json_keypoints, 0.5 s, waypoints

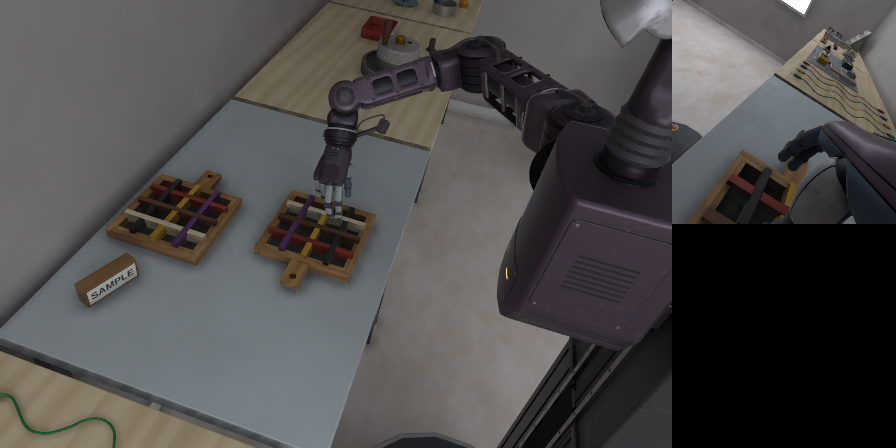R 411 -243 977, -20 1 -98, 4 100 0, 61, tips 12 3 105, 20 76 105, 5 76 105, -8 34 55, -18 33 50. Base. Camera 244 556 1653, 16 -73 -67, -95 -30 10
{"arm": {"points": [435.5, -243.8, 1094.2, 409.5, -282.9, 976.6, 413.0, -202.3, 976.7], "thumb": [12.2, 2.8, 104.5], "index": [20.1, 76.4, 105.4], "middle": [5.0, 75.8, 105.2], "ring": [-8.3, 33.7, 55.5], "little": [-17.8, 32.7, 50.3]}, "base": [0.0, 0.0, 0.000]}

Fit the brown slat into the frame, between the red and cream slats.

{"arm": {"points": [379.6, -211.9, 1102.3, 353.4, -251.0, 984.7, 356.9, -169.9, 984.9], "thumb": [12.2, 2.4, 104.5], "index": [20.1, 76.1, 105.3], "middle": [4.9, 76.1, 105.2], "ring": [-8.3, 33.7, 55.6], "little": [-17.6, 32.8, 50.3]}}
